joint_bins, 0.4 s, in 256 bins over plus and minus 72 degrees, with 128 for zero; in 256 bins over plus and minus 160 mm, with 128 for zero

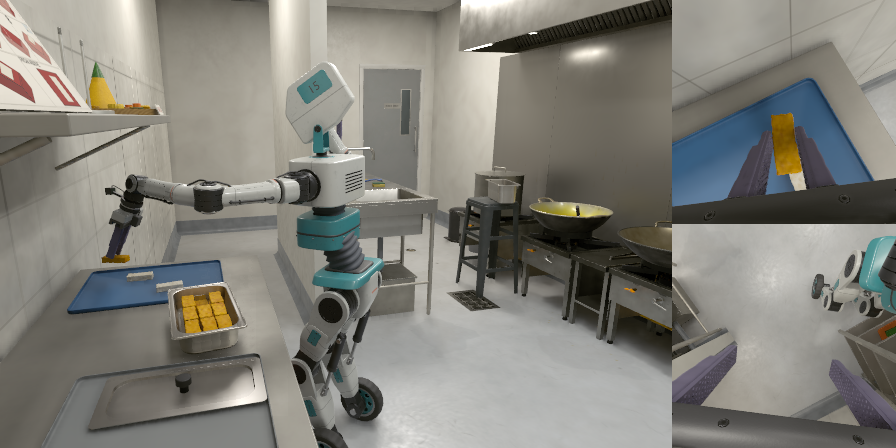R joints 153 -17 89 90 28 106 97, 234 -452 423, 0 0 -100, 0 100 0, 128. L joints 91 67 -86 73 -103 73 30, 590 550 107, 39 17 -91, 39 -92 0, 32. Torso joints 351. Base. Camera -719 1567 555, 41 -88 -23, -91 -42 -1

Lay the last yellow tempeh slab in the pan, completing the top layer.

128 128 128 128 128 128 128 255 124 161 132 157 140 124 100 60 128 128 128 128
